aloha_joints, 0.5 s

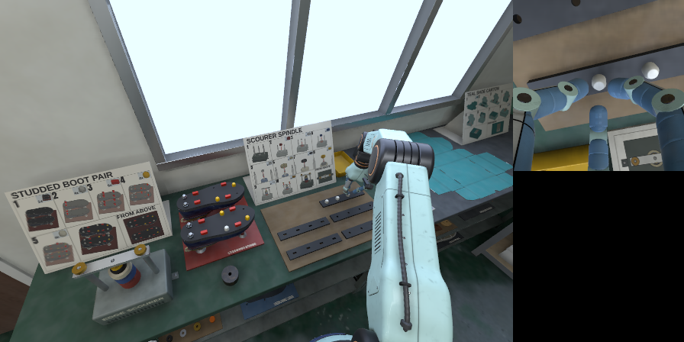R joints 40 64 54 4 58 -87, 504 -431 56, 0 0 -100, 71 71 0, 22, tips 0 -19 146, 16 9 147, -16 9 146. Torso joints 309. Base. Camera 47 181 767, 69 -26 -68, -35 -94 0
[0.694, 1.120, 0.948, 0.072, 1.007, -1.519, 0.15, 0.000, -0.019, 0.146, 0.016, 0.009, 0.147, -0.016, 0.009, 0.146, 0.309, 0.000, 0.000, 0.000]

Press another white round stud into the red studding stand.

[0.691, 1.160, 0.937, 0.073, 0.976, -1.518, 0.15, 0.000, -0.019, 0.147, 0.017, 0.009, 0.147, -0.016, 0.009, 0.147, 0.309, 0.000, 0.000, 0.000]
